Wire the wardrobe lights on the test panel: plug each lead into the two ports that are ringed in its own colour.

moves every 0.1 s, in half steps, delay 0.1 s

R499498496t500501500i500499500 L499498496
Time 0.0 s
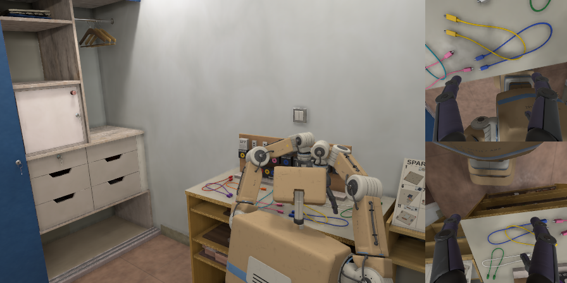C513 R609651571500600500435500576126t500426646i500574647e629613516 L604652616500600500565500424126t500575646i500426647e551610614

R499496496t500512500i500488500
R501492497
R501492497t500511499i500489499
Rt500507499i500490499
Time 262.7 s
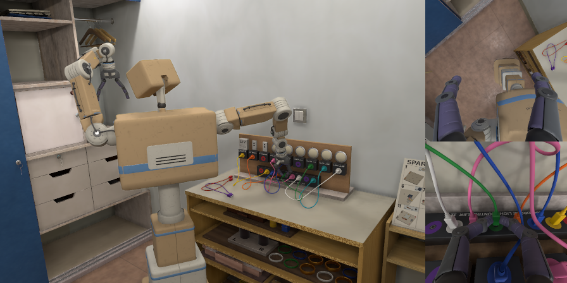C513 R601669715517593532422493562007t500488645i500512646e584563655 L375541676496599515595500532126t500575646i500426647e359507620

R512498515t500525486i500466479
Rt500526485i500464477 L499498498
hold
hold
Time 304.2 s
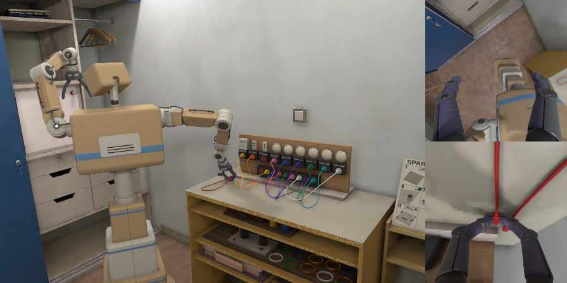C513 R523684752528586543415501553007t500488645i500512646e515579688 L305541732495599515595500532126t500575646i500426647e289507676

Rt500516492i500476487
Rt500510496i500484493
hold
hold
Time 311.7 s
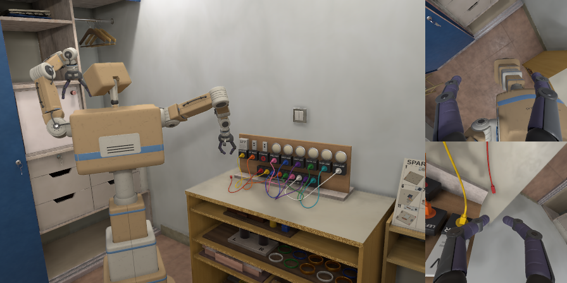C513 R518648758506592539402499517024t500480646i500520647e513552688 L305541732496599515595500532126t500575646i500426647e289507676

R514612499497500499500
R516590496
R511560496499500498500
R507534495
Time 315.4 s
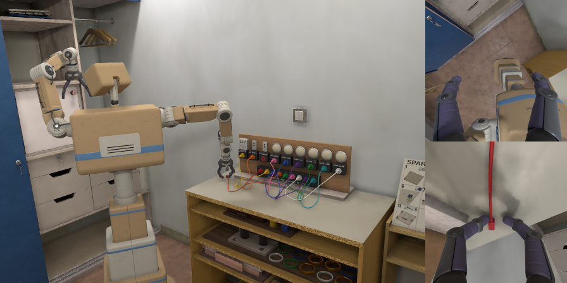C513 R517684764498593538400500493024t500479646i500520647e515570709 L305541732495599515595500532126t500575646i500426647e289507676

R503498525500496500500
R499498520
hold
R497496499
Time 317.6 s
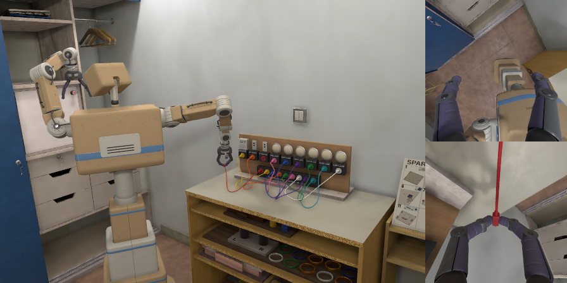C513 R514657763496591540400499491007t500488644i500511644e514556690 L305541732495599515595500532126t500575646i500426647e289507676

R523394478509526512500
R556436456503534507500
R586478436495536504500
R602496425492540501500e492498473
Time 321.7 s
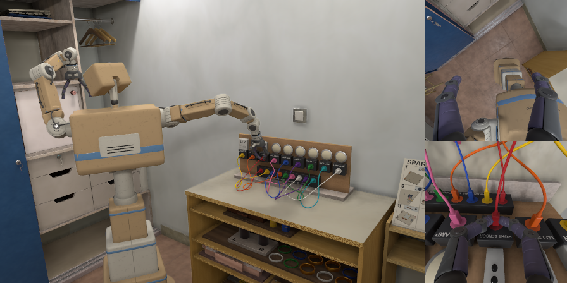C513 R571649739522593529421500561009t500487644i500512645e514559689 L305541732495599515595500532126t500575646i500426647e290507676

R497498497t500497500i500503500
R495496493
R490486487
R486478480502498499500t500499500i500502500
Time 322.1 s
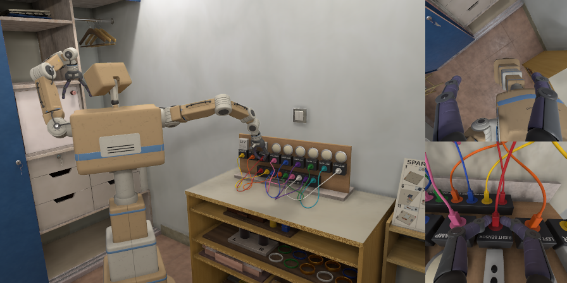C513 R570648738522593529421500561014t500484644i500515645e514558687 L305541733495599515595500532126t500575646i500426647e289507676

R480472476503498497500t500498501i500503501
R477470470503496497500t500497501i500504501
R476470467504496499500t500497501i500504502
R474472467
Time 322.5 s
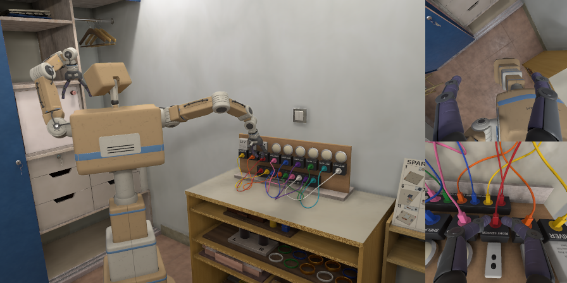C513 R566642733524592531419500559021t500481645i500518646e511553678 L305541732495599515595500532126t500575646i500426647e289507676

R473472465500498500500
R472474462
R469474461499502503500
R470476462497504503500
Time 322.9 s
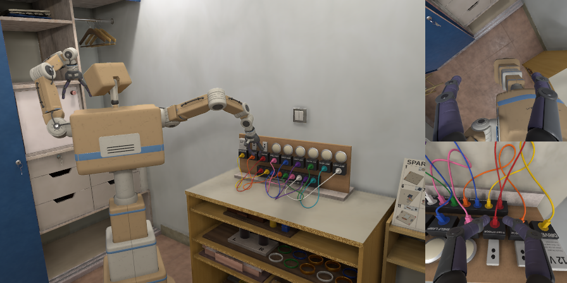C513 R560637725523592531419500559023t500480646i500520647e506548670 L305541732495599515595500532126t500575646i500426647e289507676

R474480467497504503500t500499500
R479486474
R486490482e487468505
R490490485498500501500e486448529
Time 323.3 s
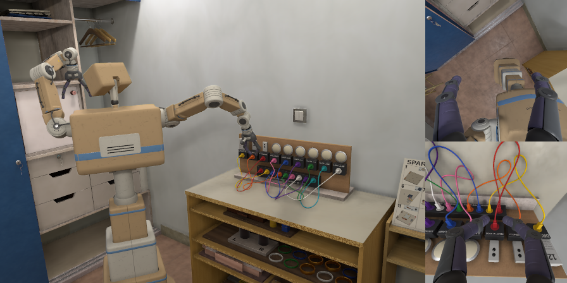C513 R556634720523593529421500561024t500480646i500520647e502543667 L305541732495599515595500532126t500575646i500426647e289507676

R492492490e491462525
Re496486510
hold
hold
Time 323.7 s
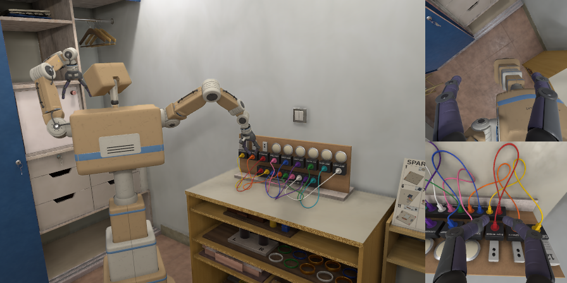C513 R555634719523593529421501561024t500479646i500520647e501538670 L305541732495599515595500532126t500575646i500426647e289508676

hold
hold
hold
hold
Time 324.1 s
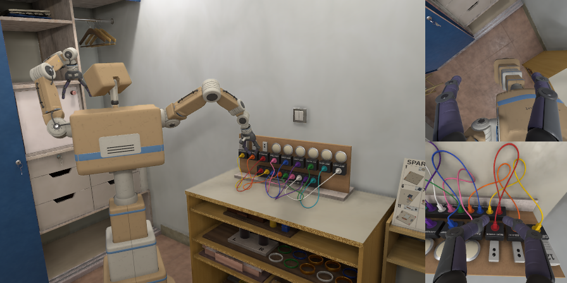C513 R555634719523593529421500561024t500479646i500520647e501538670 L305541732495599515595500532126t500575646i500426647e289508676

hold
hold
hold
hold
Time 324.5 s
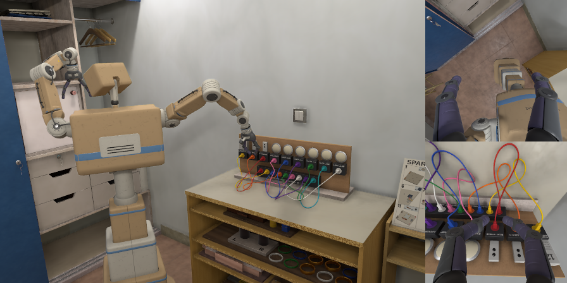C513 R555634719523593529421500561024t500479646i500520647e501538670 L305541732495599515595500532126t500575646i500426647e289508676

done
